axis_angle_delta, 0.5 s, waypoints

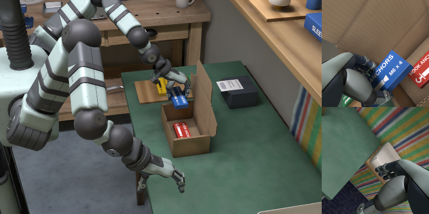R 383 -412 1058, 0 0 -100, 100 0 0, 81, tips 13 -10 103, 18 89 104, 3 90 105, -11 90 102. L 547 86 969, 0 -1 -100, -100 1 0, 43, tips 13 -11 105, 18 -66 105, 3 -66 105, -11 -66 102. Base. Camera 244 -1127 1835, 16 79 -59, 98 -19 0

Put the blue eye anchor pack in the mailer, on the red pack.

right position: 0.0 -0.1 0.0; rotation: -0.05 -1.00 0.05 0.1
left position: 0.4 -8.5 0.0; rotation: -0.86 -0.36 -0.37 0.2; gripper: 2.9; thumb: -0.1 -1.5 -0.2; index: 0.0 0.8 -0.1; middle: 0.0 0.5 -0.1; ring: 0.0 0.2 0.0
base: 0.0 0.0 0.0
